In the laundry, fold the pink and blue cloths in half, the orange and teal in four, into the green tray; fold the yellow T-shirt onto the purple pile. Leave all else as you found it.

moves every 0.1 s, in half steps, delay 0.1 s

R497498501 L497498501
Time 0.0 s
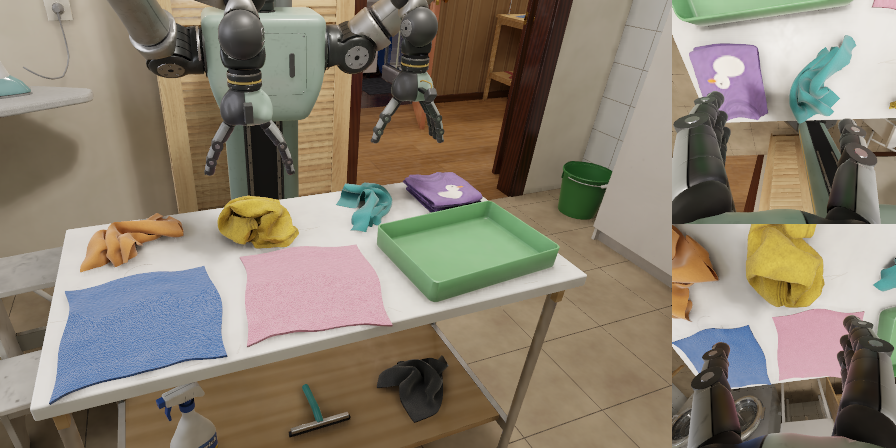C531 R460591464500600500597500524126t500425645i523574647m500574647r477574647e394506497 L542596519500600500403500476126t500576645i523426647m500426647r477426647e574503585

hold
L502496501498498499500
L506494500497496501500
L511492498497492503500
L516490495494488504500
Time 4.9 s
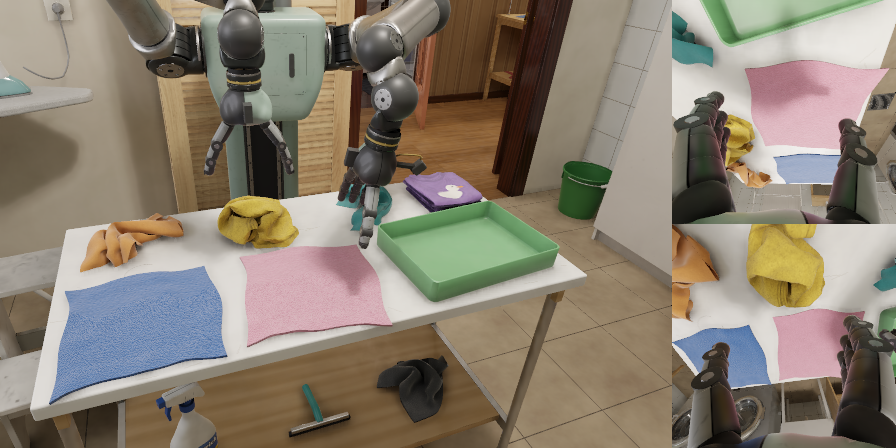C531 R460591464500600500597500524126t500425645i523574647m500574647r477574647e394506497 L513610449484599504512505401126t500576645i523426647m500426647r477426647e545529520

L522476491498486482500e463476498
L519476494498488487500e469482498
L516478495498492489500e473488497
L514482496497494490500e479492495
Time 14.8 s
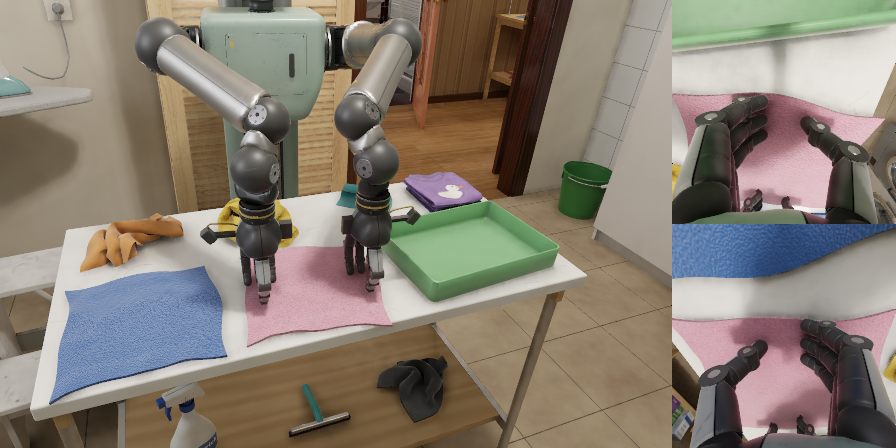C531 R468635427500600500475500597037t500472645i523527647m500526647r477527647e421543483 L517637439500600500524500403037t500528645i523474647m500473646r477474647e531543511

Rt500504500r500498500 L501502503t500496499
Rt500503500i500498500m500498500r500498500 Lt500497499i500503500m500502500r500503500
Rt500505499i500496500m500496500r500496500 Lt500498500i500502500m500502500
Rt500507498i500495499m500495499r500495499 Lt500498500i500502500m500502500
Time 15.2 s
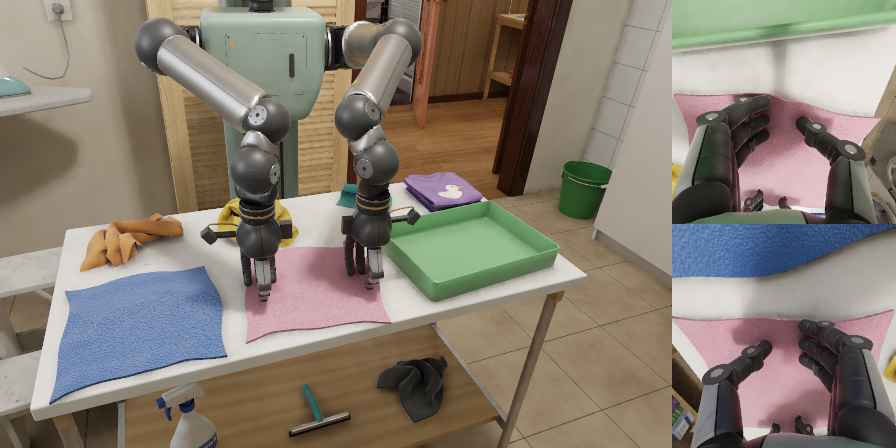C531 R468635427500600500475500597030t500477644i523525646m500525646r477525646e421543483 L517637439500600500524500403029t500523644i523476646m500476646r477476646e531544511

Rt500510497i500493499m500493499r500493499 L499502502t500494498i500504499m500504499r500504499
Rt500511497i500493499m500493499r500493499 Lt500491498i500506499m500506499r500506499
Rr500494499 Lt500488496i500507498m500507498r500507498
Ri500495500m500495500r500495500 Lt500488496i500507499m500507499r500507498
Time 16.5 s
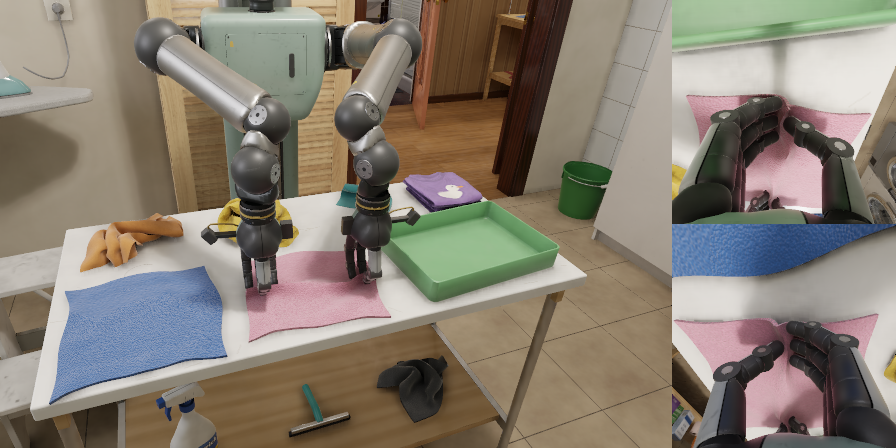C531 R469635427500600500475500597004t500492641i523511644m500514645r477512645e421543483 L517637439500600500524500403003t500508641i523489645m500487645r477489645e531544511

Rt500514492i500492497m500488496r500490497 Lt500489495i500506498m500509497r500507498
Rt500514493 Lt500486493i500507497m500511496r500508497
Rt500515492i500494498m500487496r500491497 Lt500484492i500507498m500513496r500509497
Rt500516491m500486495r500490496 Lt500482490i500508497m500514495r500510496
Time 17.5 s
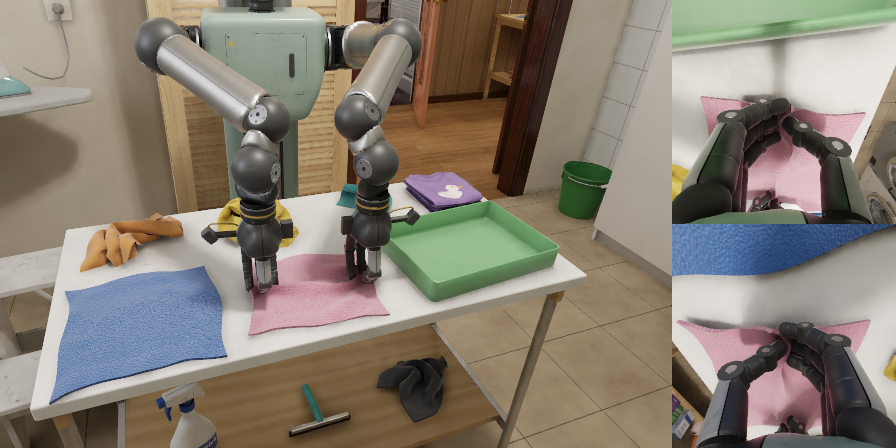C531 R469635427500600500475500597001t500495641i523503643m500514646r477509645e421543483 L517637439500600500524500403002t500506642i523497643m500487646r477491645e531544511

Rm500484495
Ri500495498
hold
Rm500484494
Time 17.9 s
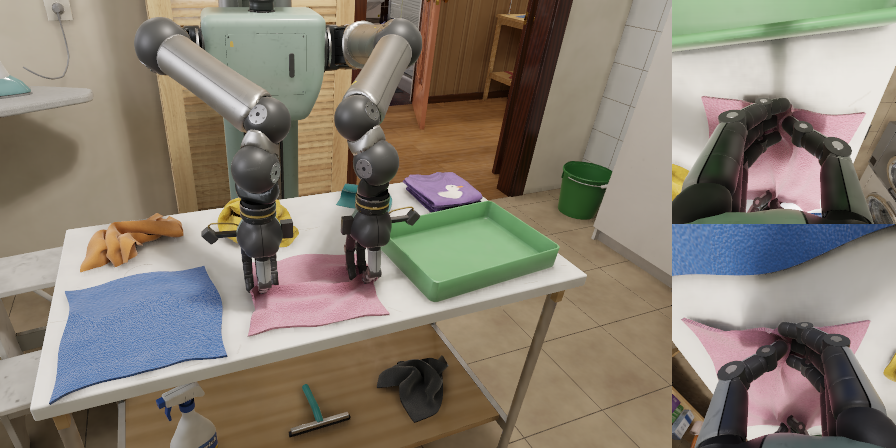C531 R469635427500600500475500597000t500495641i523502643m500513646r477508645e421543483 L517637439500600500524500403002t500506642i523497643m500487646r477492645e531544511

hold
R496500501 L501498503
R496494501 L501492503
R496484501 L501482503
R497472503 L501470504
R497464503t500518490r500490496 L501464504
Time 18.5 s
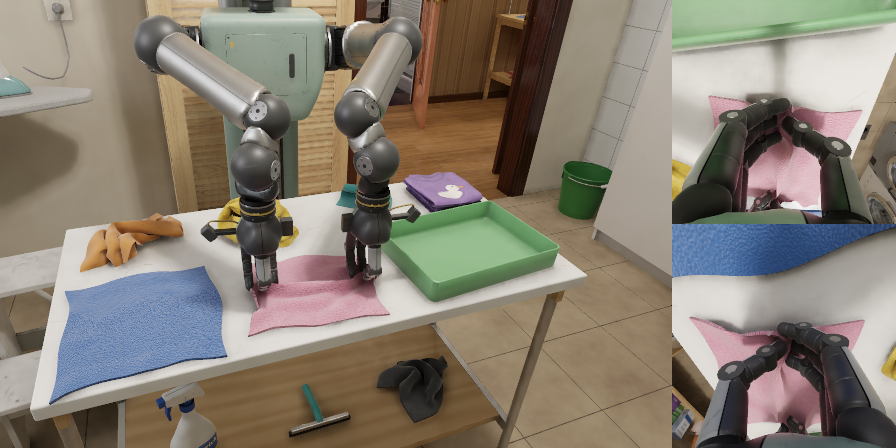C531 R469633427500600500475500597001t500495641i523501642m500513646r477507645e421542483 L517635438500600501524501403002t500506642i523498643m500487646r477492645e531543511

R497462503 L501462504
R497462503i500497499m500483494 L501462504
R497462503498500499500t500518489r500490496 L501460504498500499500
R496458505i500497499 L500458506496500499500
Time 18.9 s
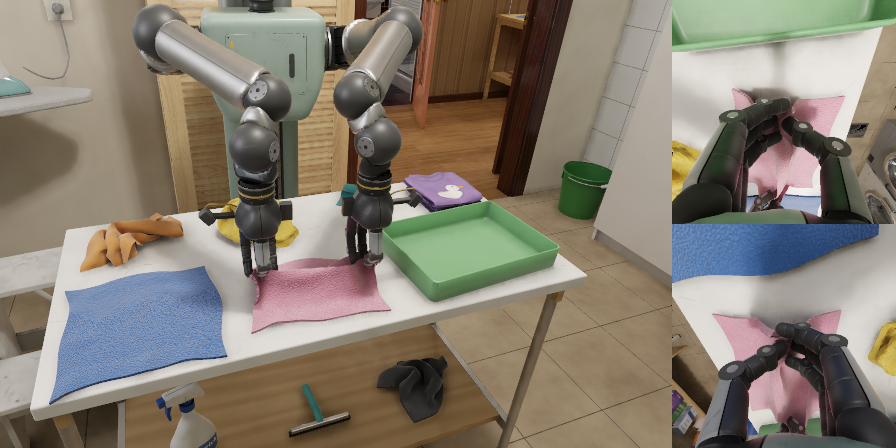C531 R469625427501600499475501597001t500496641i523500642m500514647r477507645e421537484 L517627439500600500524500403002t500506642i523498643m500487646r477492645e530538512

R495456509496500499500i500497499m500482493r500490495 L499454508496500499500
R494454511t500519489 L498452512496498499500
R492452510496502501500r500490495 L497452514496498499500
R494448513 L499450515496500499500t500481489
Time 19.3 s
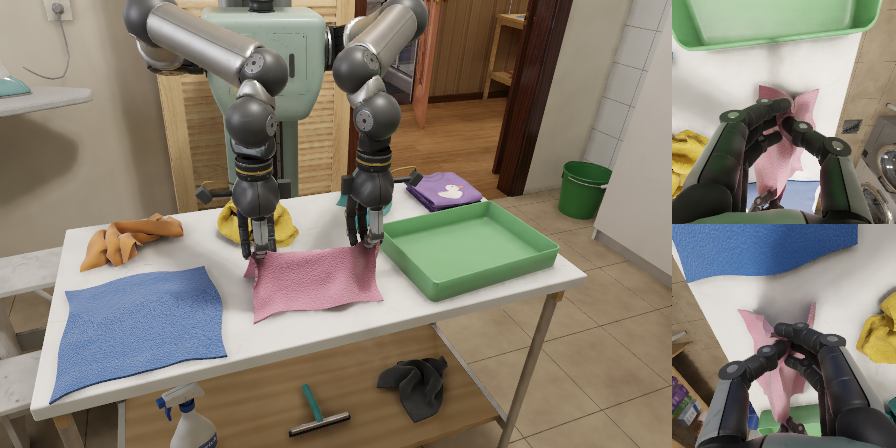C531 R468615428501600497475503597001t500496642i523499642m500514647r477506645e417531485 L516617440501600497525497403002t500506642i523498643m500486646r477493645e533532515

R493446515496500499500m500481493 L499448515
R493444515i500498499r500489495 L499444516496500499500
R490442516496500499500 L496442518496500499500e500460519
R492440518t500519488e491458520 L499438521496500499500e494452523
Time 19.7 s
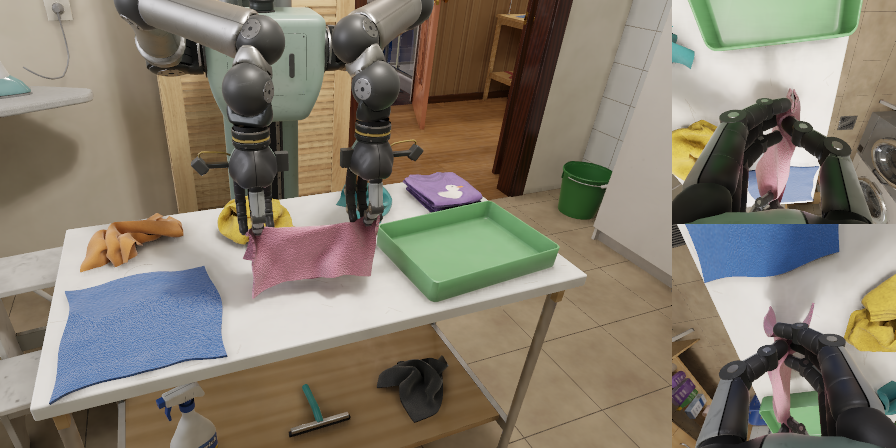C531 R467605430502600494475506597001t500496642i523498641m500514647r477506645e414524488 L516607442502600495524494403002t500506642i523498643m500486646r477492645e535525518

R489438520498502499500e495454526 L499436523e494458523
R490446516497502501500 L500446519498500499500m500517494
R492460512497500501500 L499460515498500499500
R494478506498500499500 L501478509
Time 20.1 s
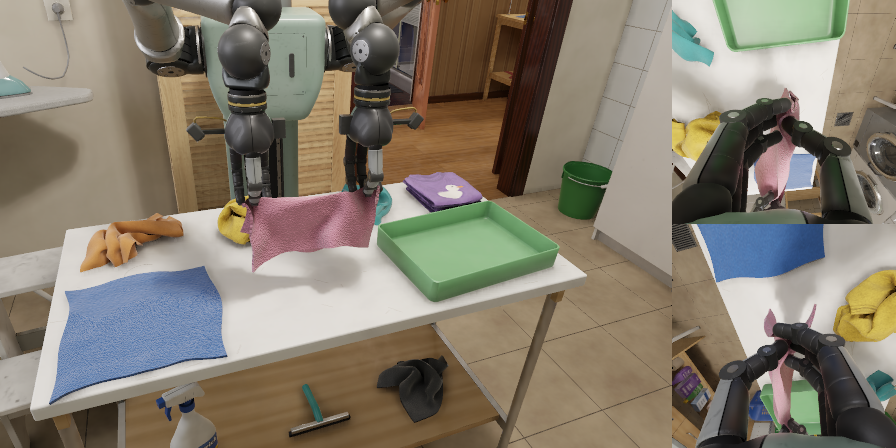C531 R466592434502600492475508596001t500496642i523497641m500514647r477506645e411515493 L515593446502600492524492403002t500506642i523498643m500487646r477492645e536515524

hold
hold
hold
hold
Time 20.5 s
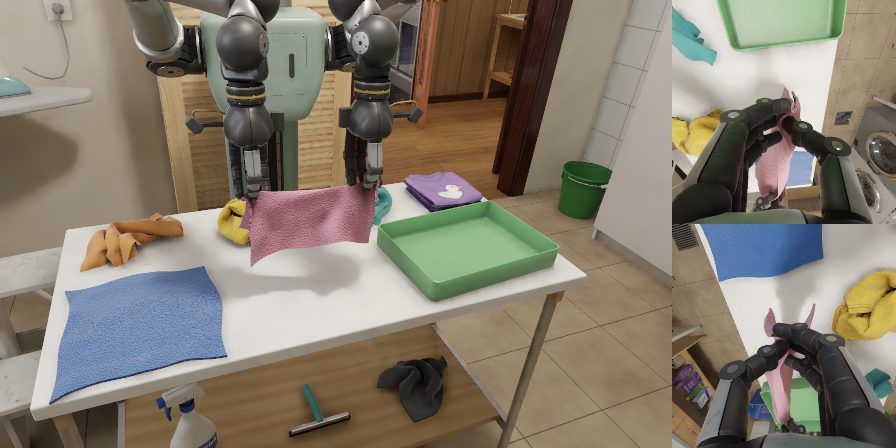C531 R466590435503600491475509596001t500496642i523497641m500514647r477506645e410513493 L515592446502600492524492403002t500506642i523498643m500487647r477492645e536514525

hold
hold
hold
hold
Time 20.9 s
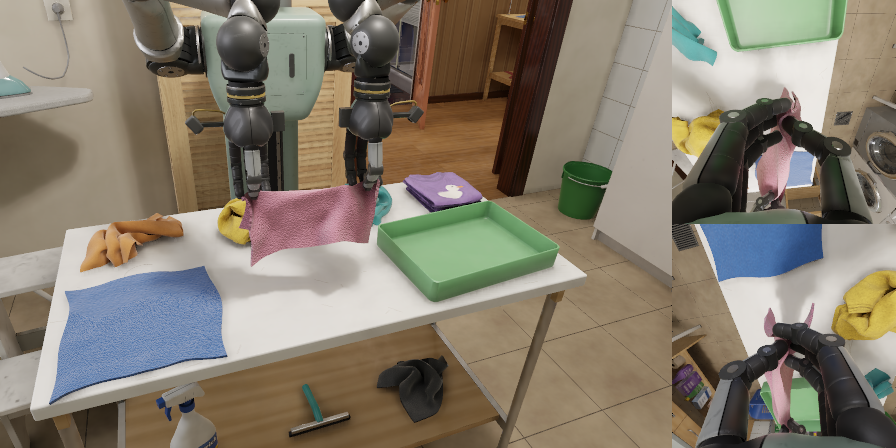C531 R466590435503600491475509596001t500496642i523497641m500514647r477506645e410513493 L515592447502600492524492403002t500506642i523498643m500487647r477492645e536514525

hold
hold
hold
hold
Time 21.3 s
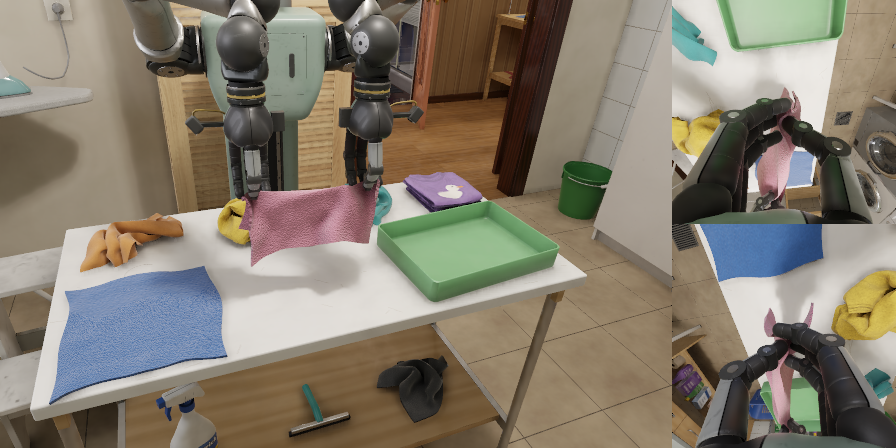C531 R466590435503600491475509596001t500496642i523497641m500514647r477506645e410513493 L515592447502600492524492403002t500506642i523498643m500487647r477492645e536514525

hold
hold
hold
hold
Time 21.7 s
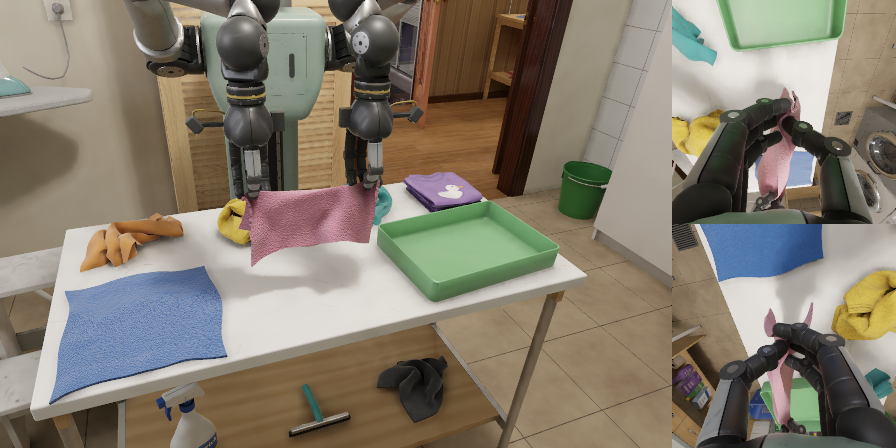C531 R466590435503600491475509596001t500496642i523497641m500514647r477506645e410513493 L515592447502600492524492403002t500506642i523498643m500487647r477492645e536514525

hold
hold
hold
hold
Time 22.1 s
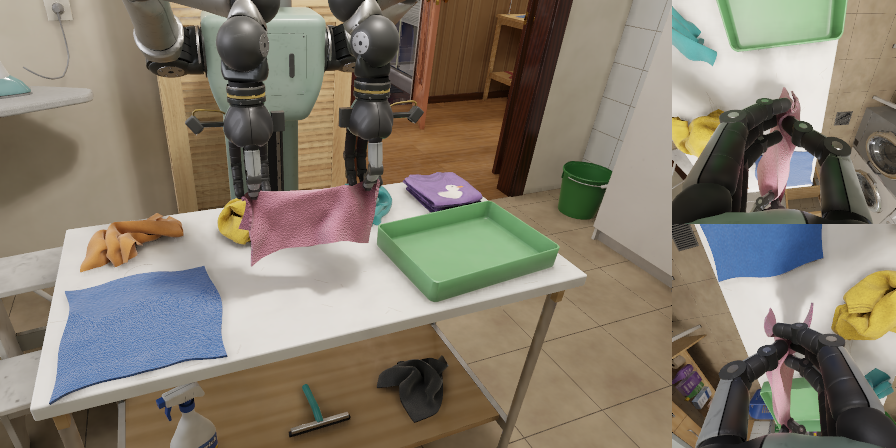C531 R466590435503600491475509596001t500496642i523497641m500514647r477506645e410513493 L515592447502600492524492403002t500506642i523498643m500487647r477492645e536514525

hold
hold
hold
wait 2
B500501500
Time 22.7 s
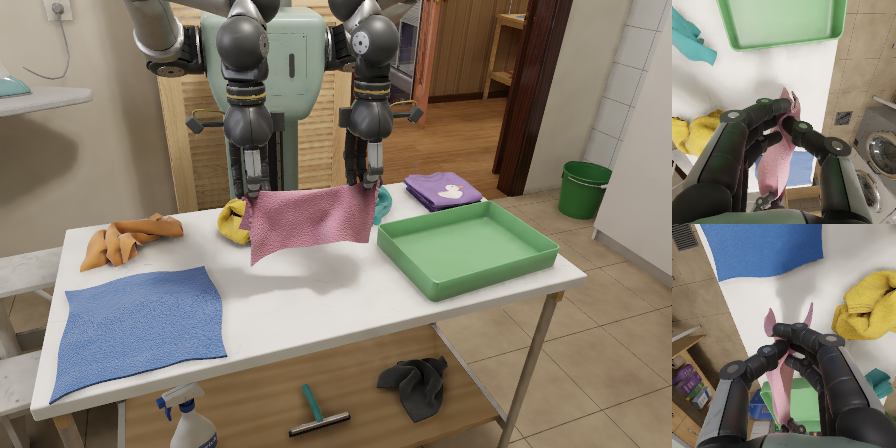C531 R466590435503600491475509596001t500496642i523497641m500514647r477506645e410513493 L515592447502600492524492403002t500506642i523498643m500487647r477492645e536514525

B500507503
B499519509
B498533514
B497544519
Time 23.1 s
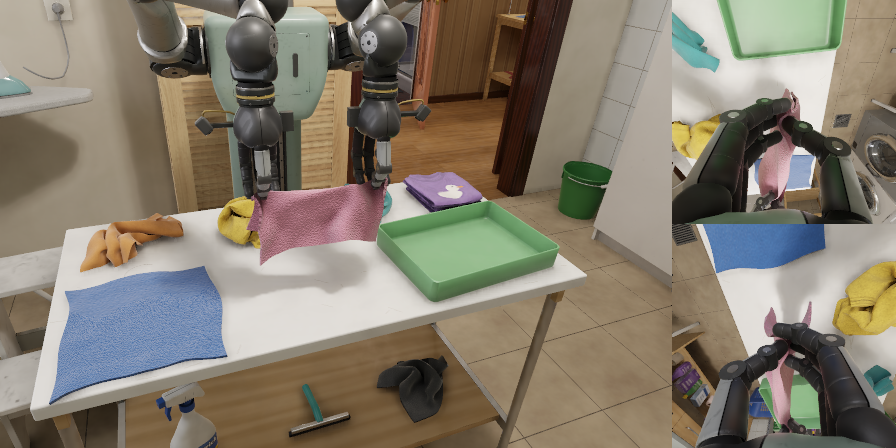C531 R472590436504600492474509596001t500496642i523497641m500514647r477506645e415513494 L521591449503600492525492404002t500506642i523498643m500487647r477492645e540514527

B497553523
B496559526
B496560526
Li500504498 B496558526
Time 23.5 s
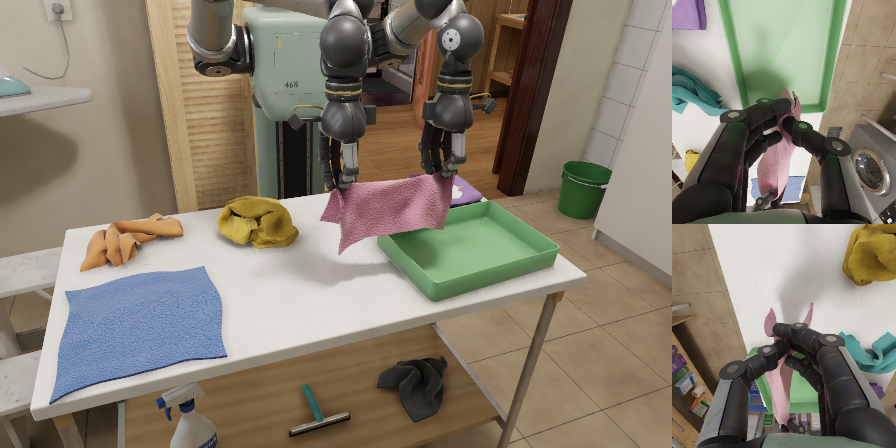C531 R504590445503600492467509594001t500496642i523497641m500514647r477506645e443513499 L552592461503600492531492405002t500506642i523498643m500487647r477492645e566513541

B497555525
Lt500480488 B497547521
B498538517
Lr500511496 B499524511
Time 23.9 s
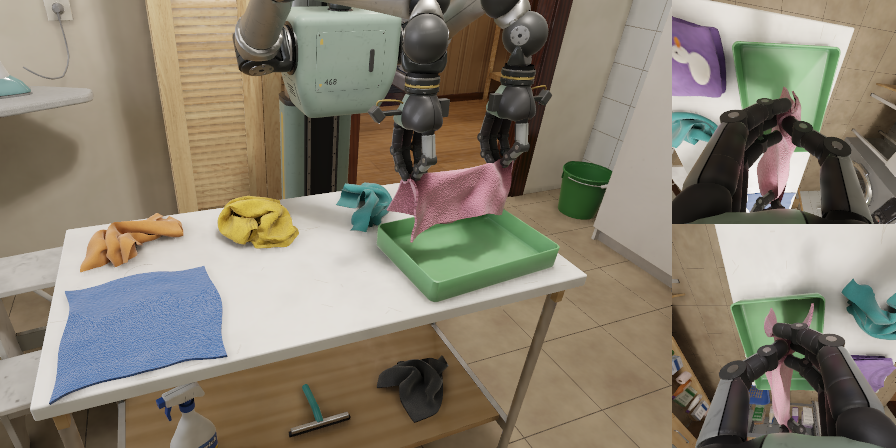C531 R541590459504600492460509591000t500496642i523497641m500514647r477506645e473513507 L588592478503600492539492408002t500506642i523499643m500487647r477492645e592513557

B500511505
hold
hold
hold
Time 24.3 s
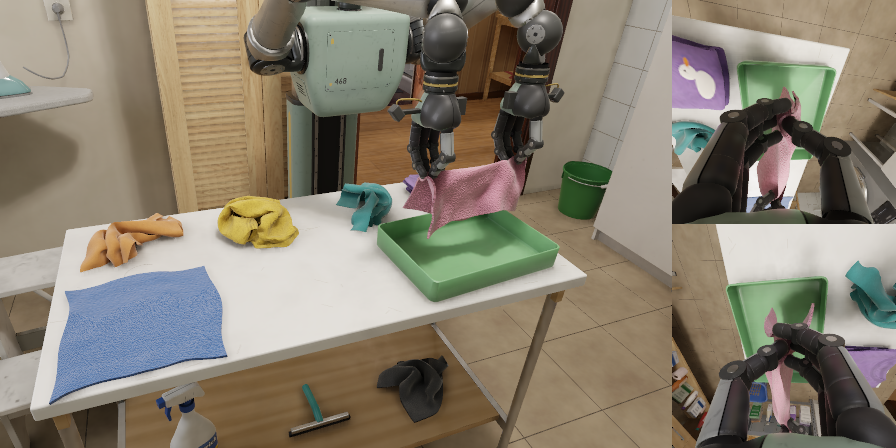C531 R546590461504600492459509591000t500496642i523497641m500514647r477506645e481513509 L592591481503600492540492409002t500506642i523499643m500487647r477493645e599514562

hold
hold
hold
hold
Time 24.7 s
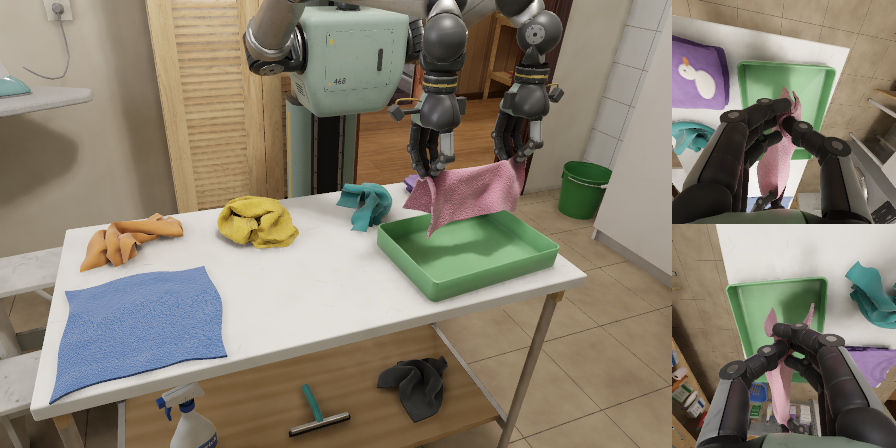C531 R547590461504600492459509591000t500496642i523497641m500514647r477506645e481513509 L593592481503600492540492409002t500506642i523499643m500487647r477493645e599514562

hold
R498498504500500500500 L498498504500500500500
hold
hold
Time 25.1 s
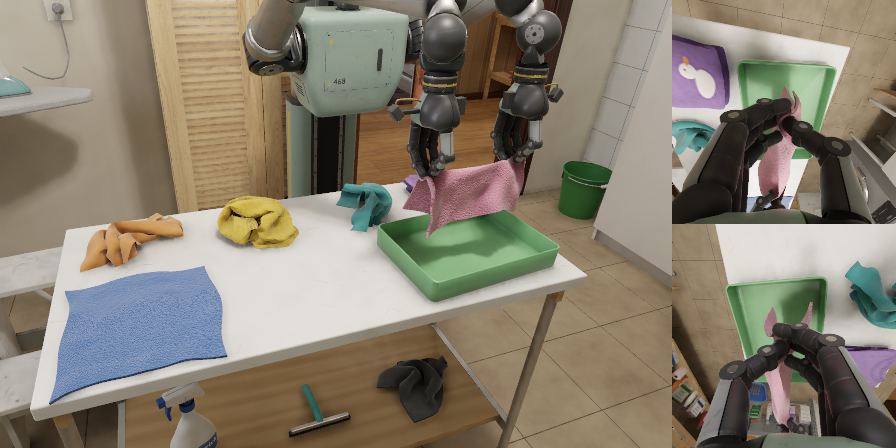C531 R547590461504600492459509591000t500496642i523497641m500514647r477506645e481513509 L592591481503600492540492409002t500506642i523499643m500487647r477493645e599513562

L501500503m500517493
hold
hold
hold
hold
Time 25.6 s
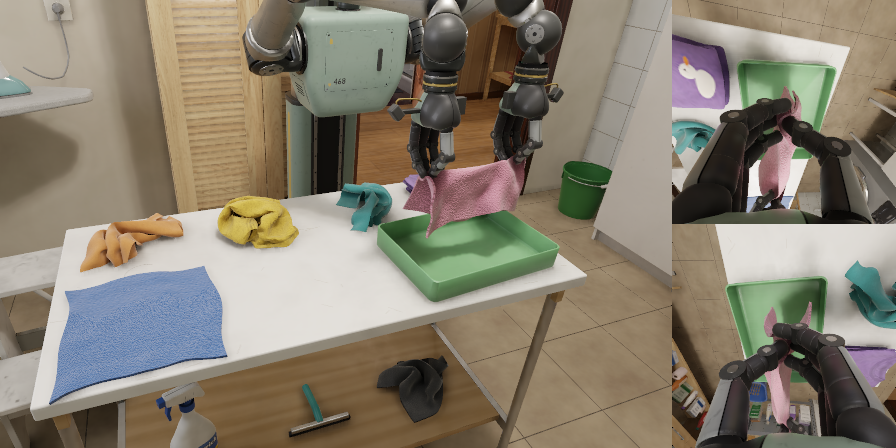C531 R547590461504600492459509591000t500496642i523497641m500514647r477506645e481513509 L592591481503600492540492409002t500506642i523499643m500487647r477493645e599513562

hold
hold
hold
hold
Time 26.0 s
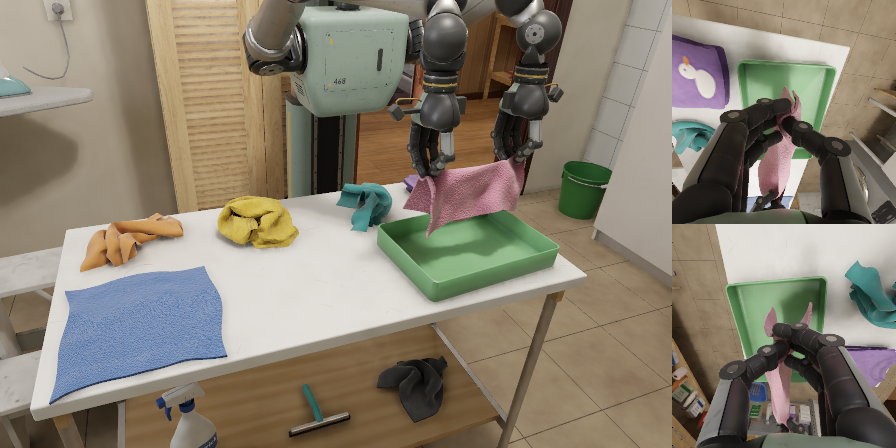C531 R547590461504600492459509591000t500496642i523497641m500514647r477506645e481513509 L592591481503600492540492409002t500506642i523499643m500487647r477493645e599513562

hold
R503500486496500498500 L508500490496500498500
R510500469493500496500 L514500474493500496500
R516502454490502497500 L521502457491498495500
R520502443489502496500 L525502445488498493500
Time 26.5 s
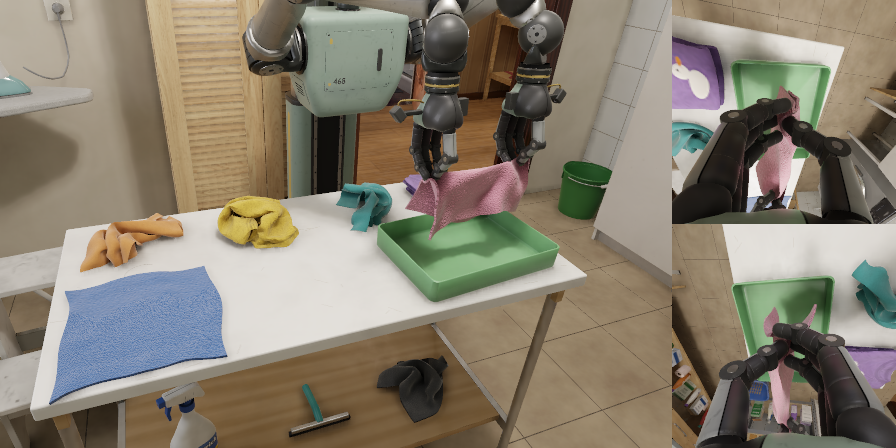C531 R548590458506599490458512590000t500496642i523497641m500514647r477506645e483514509 L594591478504599490540489409002t500506642i523499643m500487647r477493645e598514561

R525502438485500494500 L530502441486498492500i500504498
R524502440485500494500 L529502443486498492500
R520502443485500494500 L527502446486500492500
R521502445485500494500 L526502448483500493500
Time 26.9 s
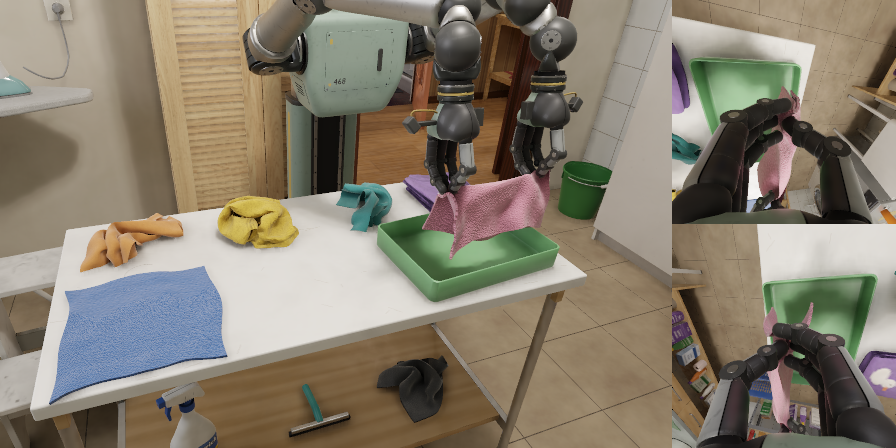C531 R554591444509598481460521589000t500496642i523497641m500514647r477506645e490519509 L600592465509598481540479411002t500507642i523499643m500487647r477493645e593519555

R522504444486500492500 L528504449483498493500
R524506444486502492500e539550496 L528508449486498492500
R523512442485502494500e547560498 L528512445486500492500e467558461
R521516441485500494500e550564505 L528516445486500492500
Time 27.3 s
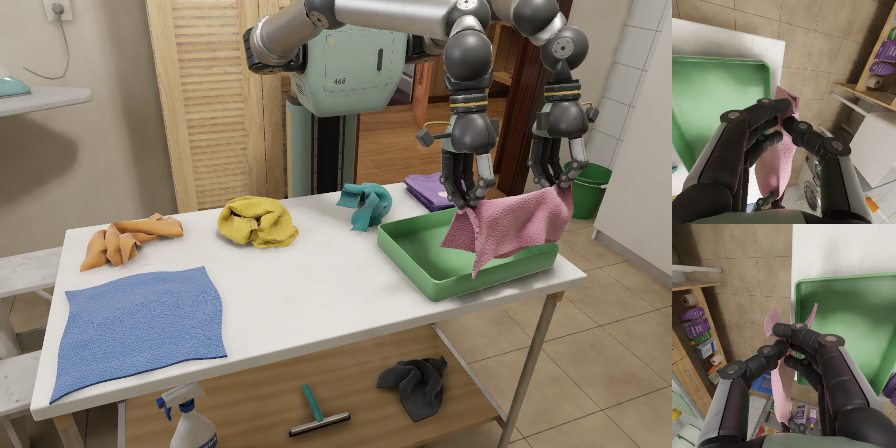C531 R559592432513595472461531587000t500496642i523497641m500514647r477506645e497526509 L605593453513595471539468413002t500507642i523499643m500487646r477493645e589525550

R520518452485500494500e534556500 L525520454486498492500i500504498
R515522465485502494500 L521520466486498492500
R505528482489500494500 L513526484
R498536495493500496500 L505536498495500497500
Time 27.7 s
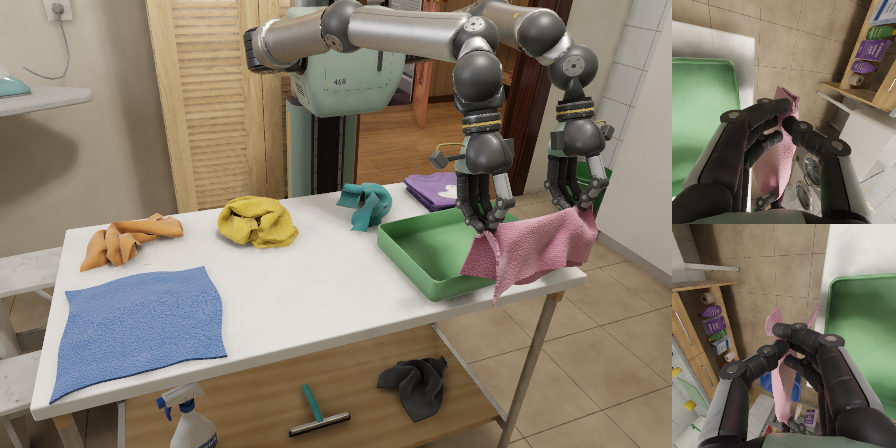C531 R564596421517591463463541583000t500496642i523497641m500514647r477506645e504536509 L610597441517591463537459417002t500507642i523499643m500487646r477493645e585535545

R494540499 L503540504
R494542503 L503542506
R491534513502500501500 L500536516500498500500
R483524523504502502500e484512487 L493526526502498501500
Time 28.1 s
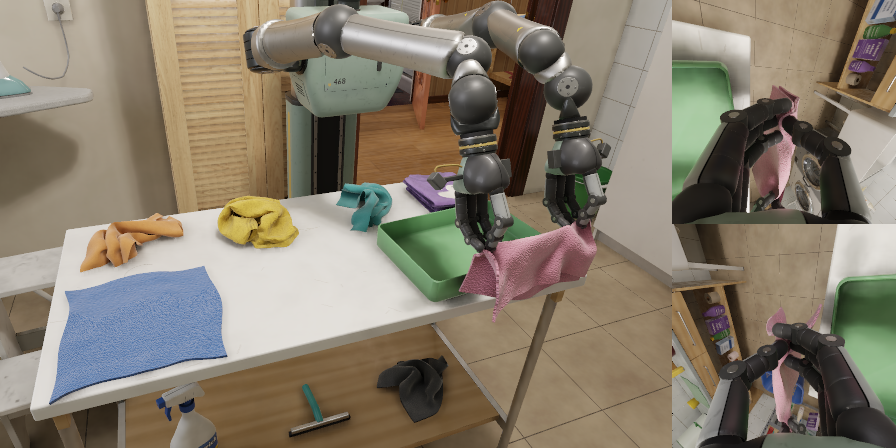C531 R565605420518590460463544582000t500496642i523497641m500514647r477506645e500538506 L610606440518590461536457417002t500507642i523499643m500487646r477493645e589538545

R478516536504502502500 L488518539504498502500e533502511
R473516545504500502500 L483514548505498503500
R472514546504500502500 L481514551505500503500
R473514545506502501500 L482512549504500500500
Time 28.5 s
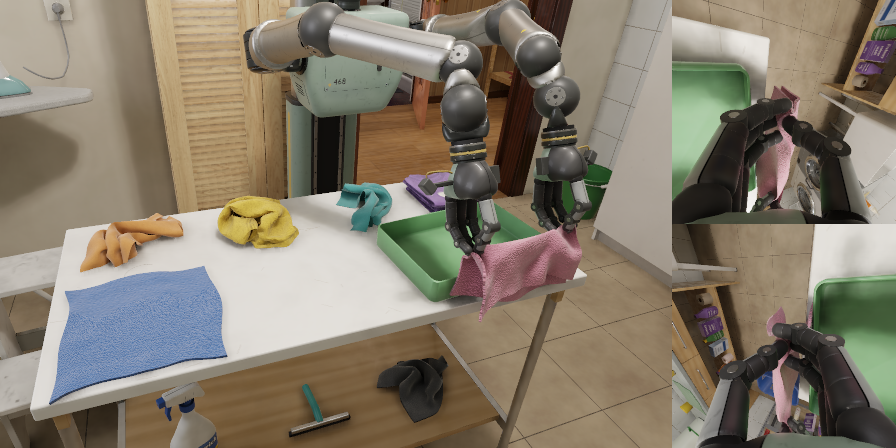C531 R562609427517591463462541583000t500496642i523497641m500514647r477506645e492536502 L607611447517591463538459417002t500507642i523499643m500487646r477493645e598536549

R476512544 L483514548504500500500
R475512541504500502500 L485512544504500502500
R475510541504500502500 L485510544504498502500
R477510542505502503500 L485510544504498502500
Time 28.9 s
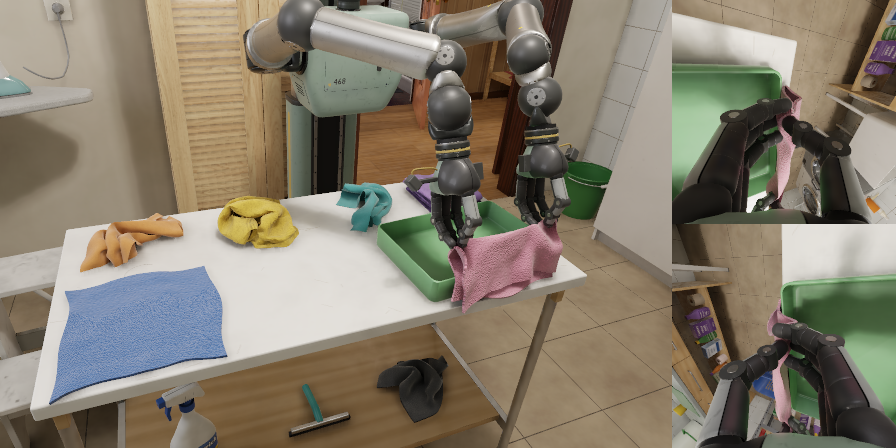C531 R557612436516592465462538584000t500496642i523497641m500514647r477506645e483533499 L603614457515592465537462415002t500507642i523499643m500487646r477493645e606533555

R478510540 L485512544505500503500
R478510540504500502500 L486512542
R478512536504500502500 L486512538504498500500
R479512534504500502500 L486512538504498500500
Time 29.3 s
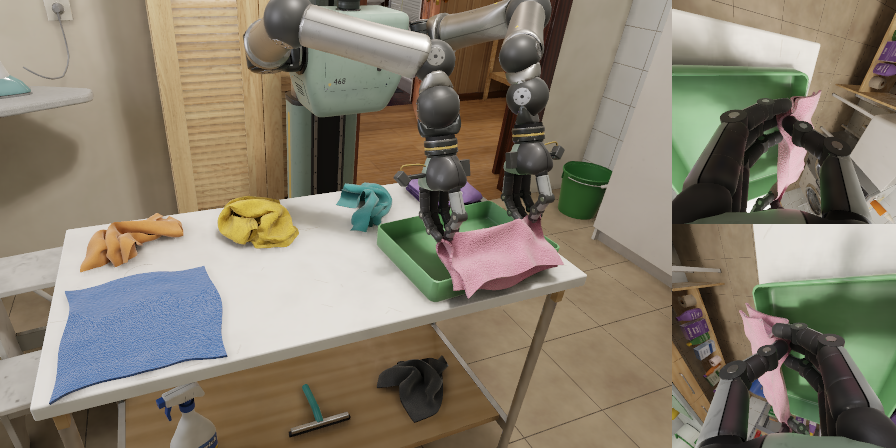C531 R553615445515593468461536585000t500496642i523497641m500514647r477506645e476532497 L599616466514593467538464415002t500507642i523499643m500487646r477493645e611532559

R480512532504502502500 L487514536504500500500
R480514532505502503500 L488514534504500502500
R481516531 L489516533504498502500
R483516527504500502500 L491516529504498500500e504502502
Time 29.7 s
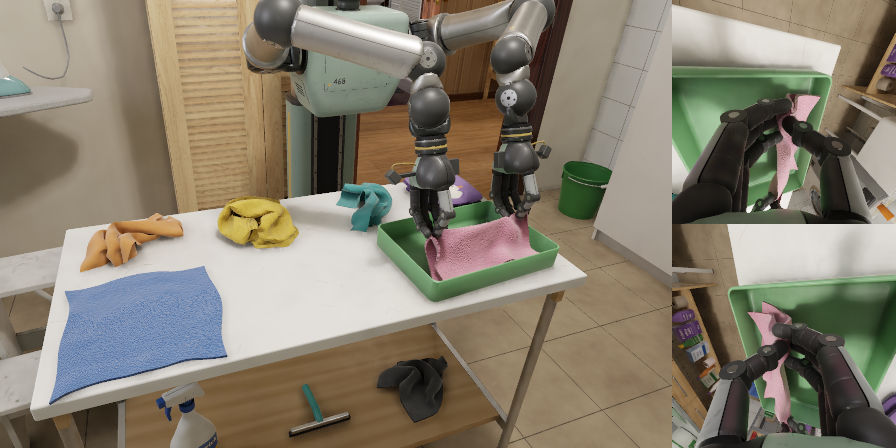C531 R550617451514594470461534586000t500496642i523497641m500514647r477506645e473532496 L596619472514594470538467414002t500507642i523499643m500487646r477493645e614532561

R485516524 L493516526504500500500e502502501
R487518520502502501500 L494518524
R488520518504502502500 L496522520502498501500
R490520515 L497522519504498502500
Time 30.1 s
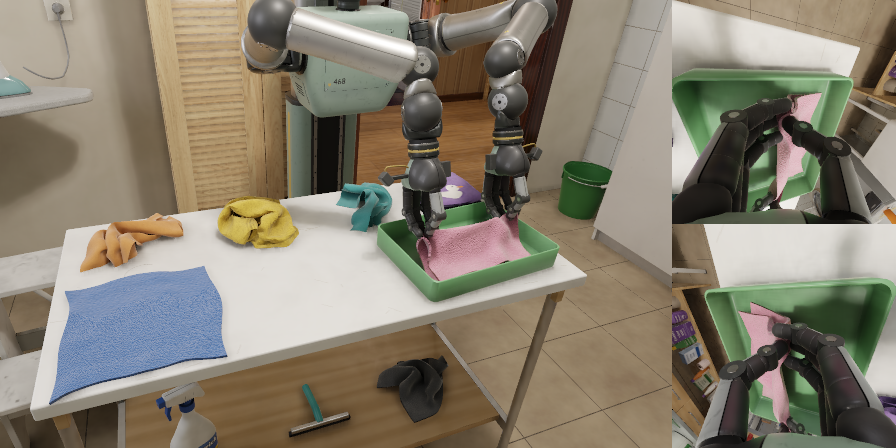C531 R548622457513595472461531587000t500496642i523497641m500514647r477506645e470533495 L593623478513595472539469413002t500507642i523499643m500487646r477493645e616533562

R492518511502500501500 L499518513
R492512507 L500512509
R494506503 L501506507
hold
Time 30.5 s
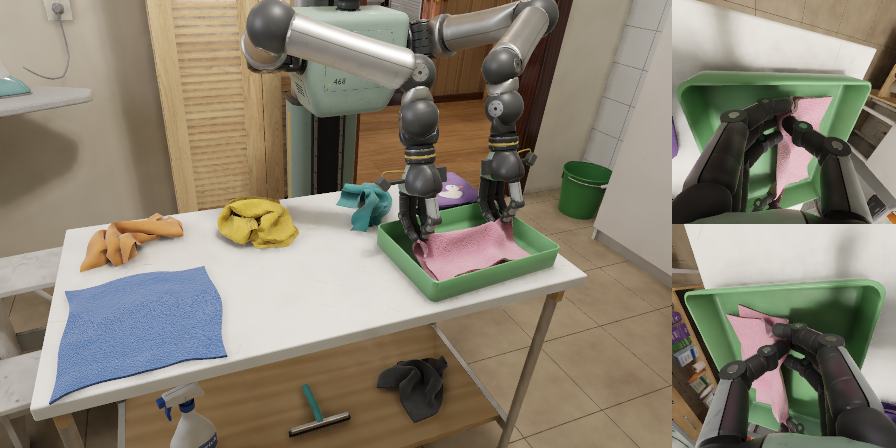C531 R547625460512596473460529587000t500496642i523497641m500514647r477506645e469535495 L592627480512596473539471413002t500507642i523499643m500487646r477493645e617535562

hold
hold
R495502502 L503504504
R495506502 L502506505
R494510503 L501510507
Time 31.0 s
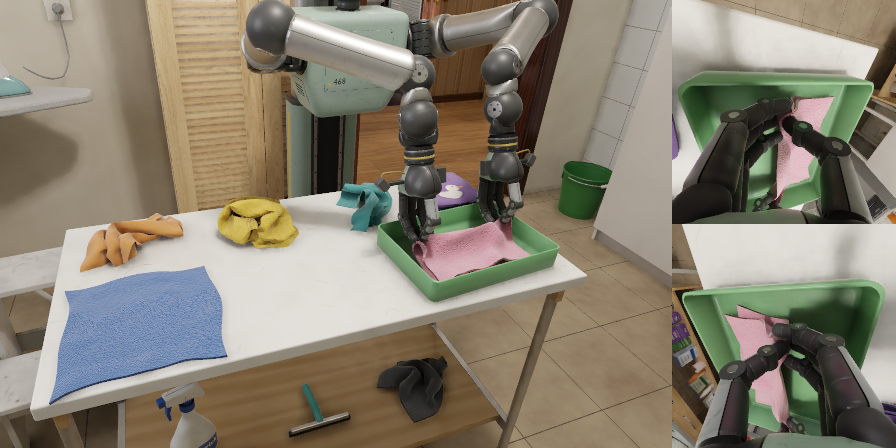C531 R546626460512596473460529587000t500496642i523497641m500514647r477506645e469535495 L592627481512596473539471413002t500507642i523499643m500487646r477493645e617535562

R493512505e503502499 L501512507
R493512505 L501514507
R493512505 L501514507
R493514505 L502514508
